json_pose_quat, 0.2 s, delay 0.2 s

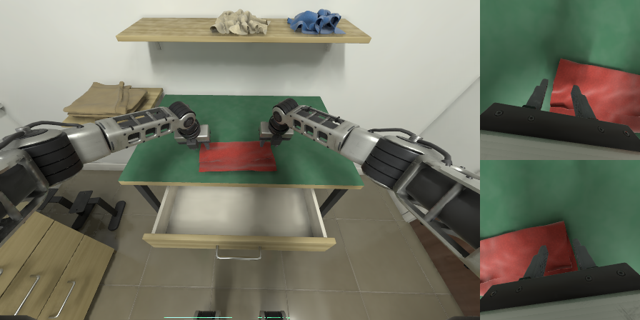R 623 -115 848, 32 8 -94, 4 -100 -7, 49. L 604 155 851, 34 -5 -94, 2 -100 6, 46. Base. Head 0 50. Camera 117 0 1349, 64 0 -77, 0 -100 0
{"right": {"position": [0.623, -0.115, 0.848], "rotation": [0.037, -0.986, -0.016, -0.164], "gripper": 0.049}, "left": {"position": [0.604, 0.155, 0.851], "rotation": [0.026, 0.985, 0.015, 0.172], "gripper": 0.046}, "base": [0.000, 0.000, 0.000], "head": [0.002, 0.872]}

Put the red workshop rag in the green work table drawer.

{"right": {"position": [0.623, -0.115, 0.847], "rotation": [0.037, -0.985, -0.016, -0.167]}, "left": {"position": [0.609, 0.155, 0.849], "rotation": [0.027, 0.984, 0.023, 0.173]}}
